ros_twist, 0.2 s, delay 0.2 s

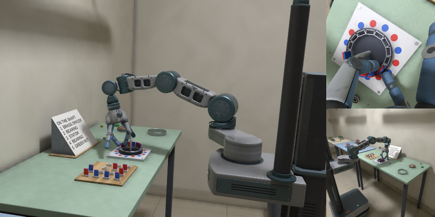R 602 -165 49, -27 5 -96, 95 -18 -27, 15, tips 0 -17 158, 118 0 143, 0 17 157, -117 0 144. Base. Camera 106 1176 456, 22 -96 -16, -97 -23 5

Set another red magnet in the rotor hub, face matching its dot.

twist: {linear: {x: -0.011, y: 0.031, z: 0.130}, angular: {x: 0.00, y: -0.03, z: 0.32}}
gripper: {position: 0.015}
thumb: {thumb_x: 0.000, thumb_y: 0.000, thumb_z: 0.000}
index: {index_x: 0.000, index_y: 0.000, index_z: 0.000}
middle: {middle_x: 0.000, middle_y: 0.000, middle_z: 0.000}
ring: {ring_x: 0.000, ring_y: 0.000, ring_z: 0.000}
cmd_vel: {linear: {x: 0.000, y: 0.000}, angular: {z: 0.00}}
